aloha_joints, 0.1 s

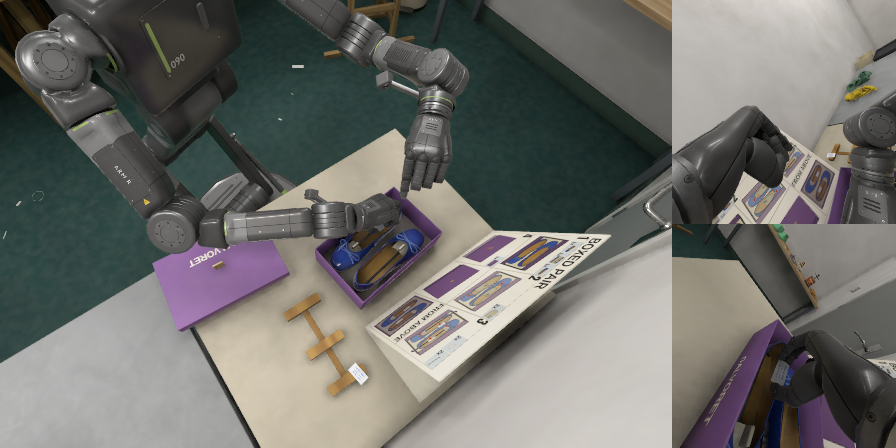R joints 46 13 -49 71 66 -50 -53, 561 33 67, 30 16 -94, 17 96 21, 38, tips 15 21 124, 24 74 125, 6 74 125, -10 41 62, -22 39 57. L joints 58 17 -32 74 89 -59 -43, 599 -4 314, 22 -57 -79, -28 74 -61, 0, tips 21 -44 80, 18 -48 125, 6 -44 74, -10 -40 66, -23 -39 60. Torso joints 352. Base. Camera 688 -354 902, -24 35 -91, 81 59 1
[1.017, 0.289, -0.567, 1.293, 1.550, -1.021, -0.749, 0.00, 0.021, -0.044, 0.080, 0.018, -0.048, 0.125, 0.006, -0.044, 0.074, -0.010, -0.040, 0.066, -0.023, -0.039, 0.060, 0.804, 0.222, -0.854, 1.235, 1.145, -0.878, -0.928, 0.39, 0.015, 0.021, 0.124, 0.024, 0.074, 0.125, 0.006, 0.074, 0.125, -0.010, 0.041, 0.062, -0.022, 0.039, 0.057, 0.352, 0.000, 0.000, 0.000]

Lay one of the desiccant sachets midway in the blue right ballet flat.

[1.017, 0.290, -0.567, 1.293, 1.550, -1.021, -0.749, 0.00, 0.021, -0.044, 0.080, 0.018, -0.048, 0.125, 0.006, -0.043, 0.075, -0.010, -0.040, 0.066, -0.023, -0.039, 0.059, 0.791, 0.225, -0.854, 1.240, 1.135, -0.861, -0.925, 0.36, 0.015, 0.023, 0.124, 0.023, 0.073, 0.125, 0.006, 0.073, 0.125, -0.010, 0.041, 0.062, -0.021, 0.039, 0.058, 0.352, 0.000, 0.000, 0.000]
